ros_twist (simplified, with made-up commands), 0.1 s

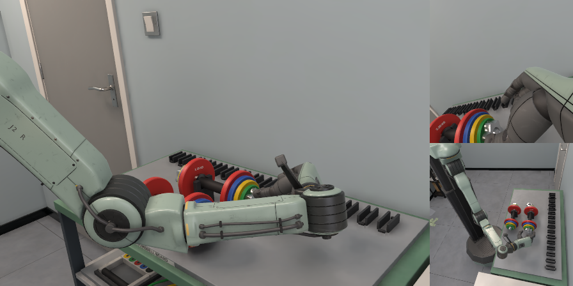R 629 144 138, -48 78 -41, 83 56 9, 44, tips 20 13 148, 19 100 150, 8 53 89, -13 48 79. Base. Camera 387 -696 554, 13 93 -33, 98 -17 -8

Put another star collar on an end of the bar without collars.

twist: {linear: {x: 0.003, y: 0.007, z: -0.062}, angular: {x: 0.00, y: 0.00, z: 0.00}}
gripper: {position: 0.044}
thumb: {thumb_x: 0.000, thumb_y: 0.000, thumb_z: 0.000}
index: {index_x: 0.000, index_y: 0.000, index_z: 0.000}
middle: {middle_x: 0.000, middle_y: 0.000, middle_z: 0.000}
ring: {ring_x: 0.000, ring_y: 0.000, ring_z: 0.000}
cmd_vel: {linear: {x: 0.000, y: 0.000}, angular: {z: 0.00}}
